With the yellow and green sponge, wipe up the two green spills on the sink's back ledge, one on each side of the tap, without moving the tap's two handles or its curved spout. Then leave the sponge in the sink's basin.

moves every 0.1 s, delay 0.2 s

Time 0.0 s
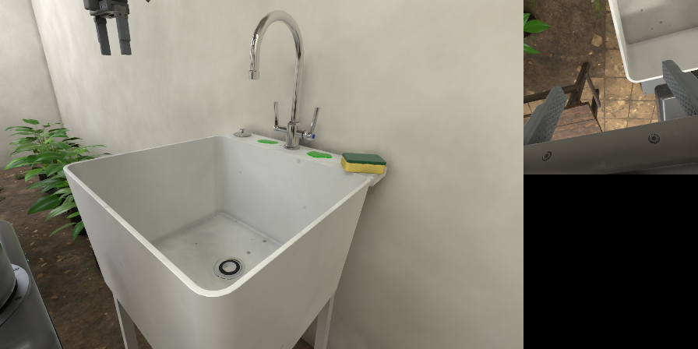C522 R411494422501600500575500434110e413418323

hold
R504501498
R511503496501499499500
R523507491502497498500
R536510486504495497500
R545512483505495497500
R547513482504495497500
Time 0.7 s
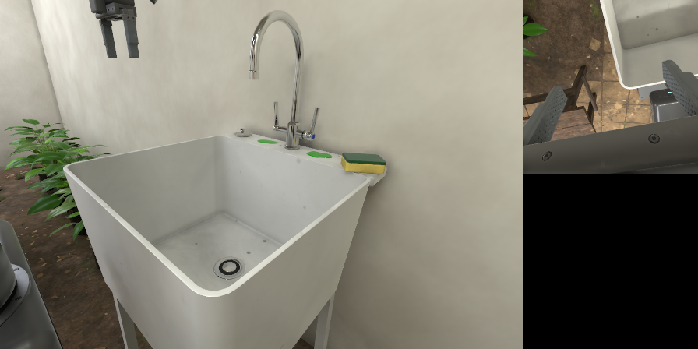C522 R421497419503600503578500438110e414417318

R548514481504494496500
R548514481505494496500
R548514481505494496500
R548514481505494496500
R548513482505495497500
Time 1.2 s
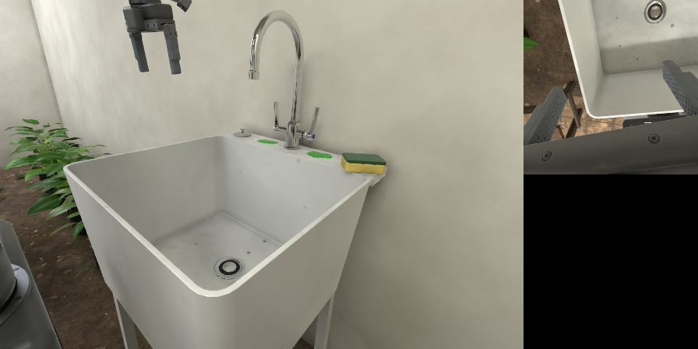C522 R447505409508599513584500447110e416416309

R548513482505495497500
R548513483505494497500
R548513483505494497500
R549514484505495497500
R549513484506495497500
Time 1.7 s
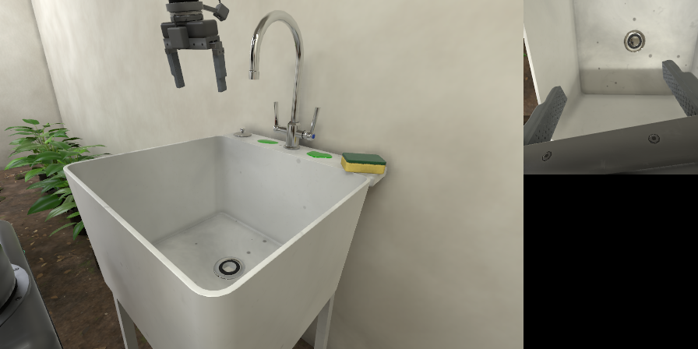C522 R473512400511597523590500456110e419416307

R549513485506494497500
R549513486505494497500
R550513487505495497500
R550513488505495498500
R550512489505494498500
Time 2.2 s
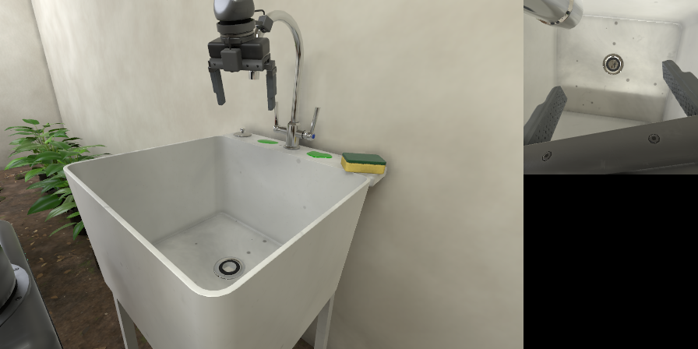C522 R499520392512593534594500466110e426417314

R550512490506494498500
R550512491506495498500
R550512492505495498500
R551512493505495498500
R551512493505495498500e539518515
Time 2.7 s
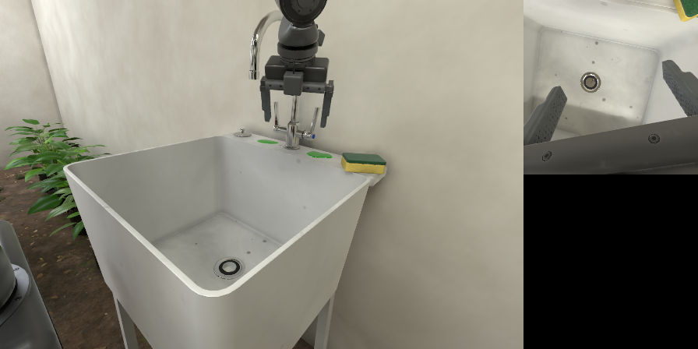C522 R526526387511589544597501475110e442423324

R551512494506495498500
R551511495506495498500
R551511494505495499500
R548511495505495499500
R539509495504496499500
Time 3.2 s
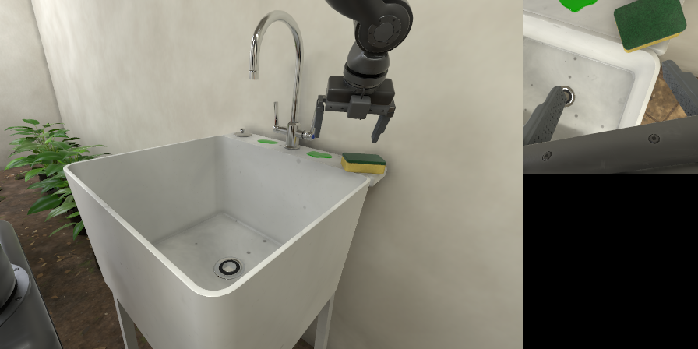C522 R554533384508585553599500485110e465434330

R527506497503498499500
R515503499502499499500
hold
hold
hold
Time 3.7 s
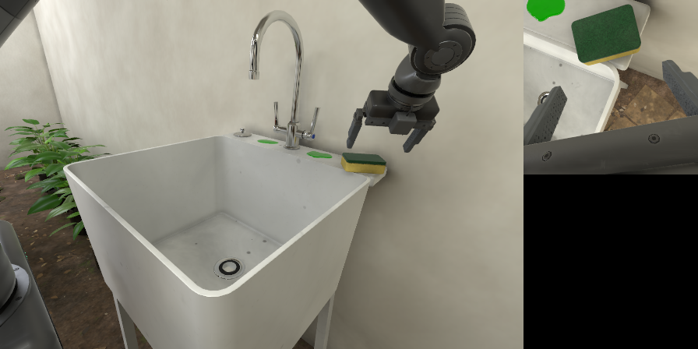C522 R567536383506582557599500490110e476442330

hold
R500502503
R501506507
R502512513
R502518518
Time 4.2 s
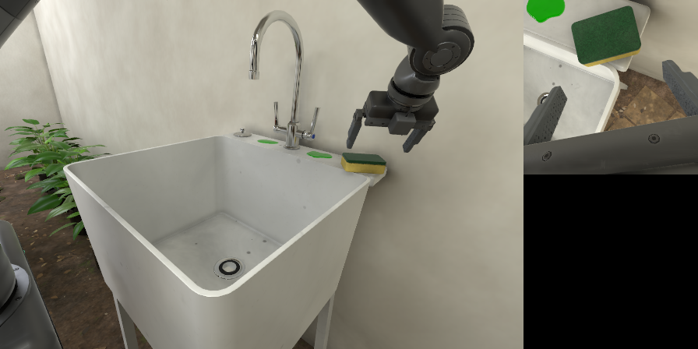C522 R567537384506582557599500490110e476442330

R502522523
R503524525
R503523524500499500500
R502520521
R502514515e505511512
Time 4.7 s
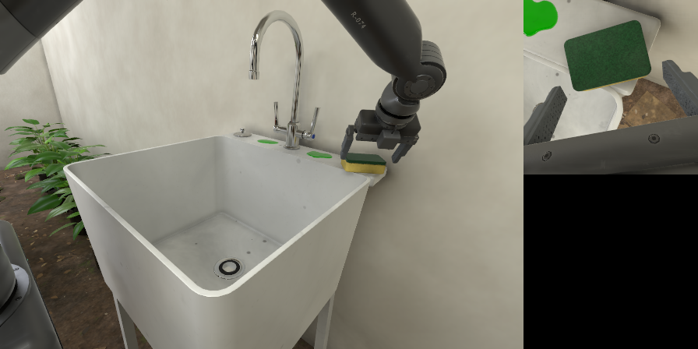C522 R568549396505582557600500490110e482450337

R501508509
R501504504
hold
hold
R500499500500500500475
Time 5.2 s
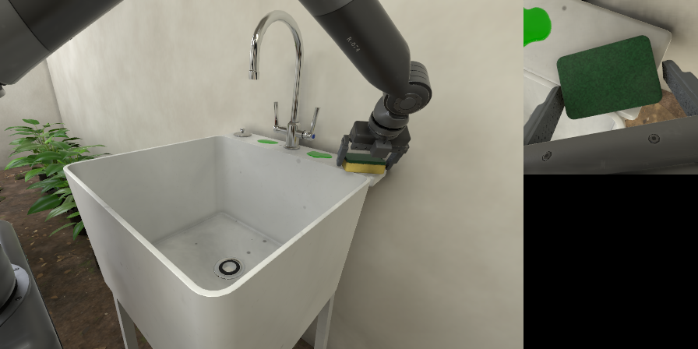C522 R569553401505582557600500491110e483454340

hold
hold
hold
hold
hold
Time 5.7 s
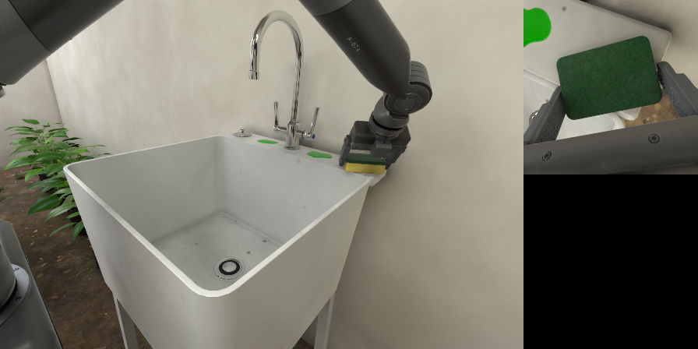C522 R569553401505582557600500491091e483454340

hold
hold
hold
hold
hold
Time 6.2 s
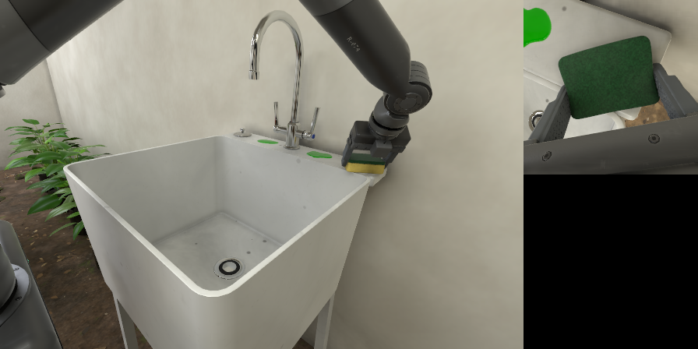C522 R569553401505582557600500491086e483454340

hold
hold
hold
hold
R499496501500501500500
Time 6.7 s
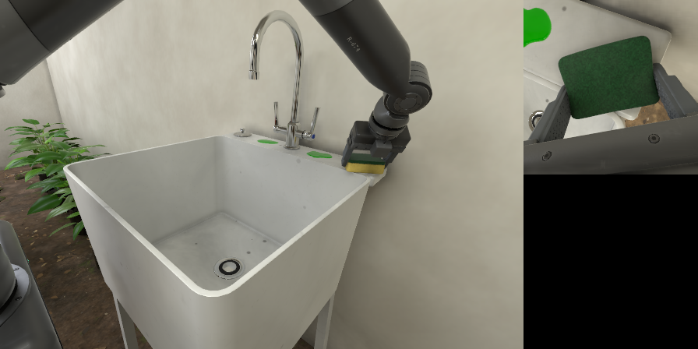C522 R569553401505582557600500491086e483454340

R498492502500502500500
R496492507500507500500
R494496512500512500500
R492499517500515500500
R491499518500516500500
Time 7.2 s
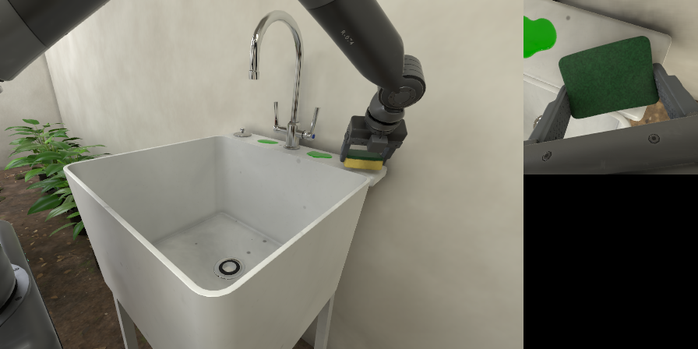C522 R567550404511582556598500481089e479451342

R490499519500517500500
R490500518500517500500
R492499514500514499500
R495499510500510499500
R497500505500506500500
